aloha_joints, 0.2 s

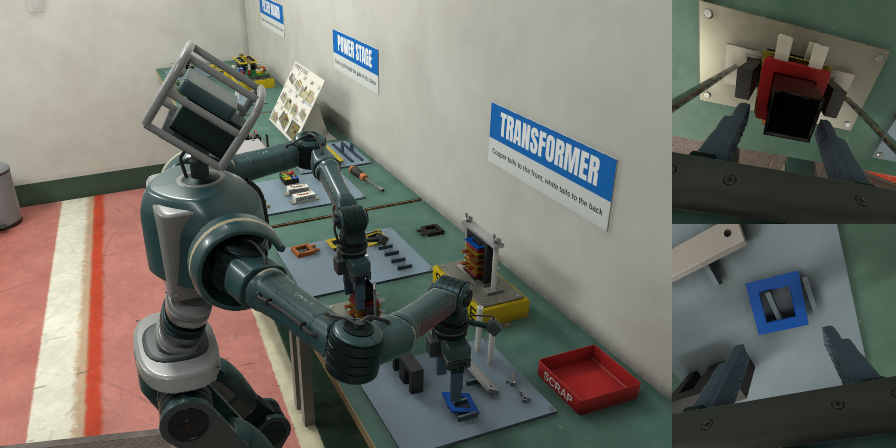R joints 75 71 -85 106 -97 82 -136, 421 -364 876, 0 0 -100, -16 -99 0, 76. L joints 94 14 -105 108 -91 76 93, 359 -5 889, 0 0 -100, 0 -100 0, 67. Torso joints 380. Base. Camera -149 -1358 1776, 29 85 -43, 94 -34 -4
[1.644, 0.247, -1.834, 1.884, -1.581, 1.318, 1.626, 0.61, 1.307, 1.246, -1.482, 1.843, -1.694, 1.437, -2.377, 0.69, 0.380, 0.000, 0.000, 0.000]

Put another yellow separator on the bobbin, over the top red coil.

[1.692, 0.258, -1.784, 1.898, -1.520, 1.364, 1.618, 0.61, 1.307, 1.247, -1.482, 1.843, -1.694, 1.437, -2.377, 0.69, 0.380, 0.000, 0.000, 0.000]
